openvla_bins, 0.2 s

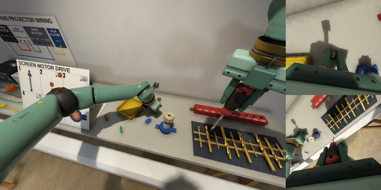R 237 19 292, -1 73 68, 77 43 -46, 32. L 67 80 650, 31 47 83, 68 50 -53, 21. Base. Camera 524, 0 -72 -69

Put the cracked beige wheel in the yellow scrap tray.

128 128 128 128 128 128 0 128 128 128 127 128 128 87 128 128 128
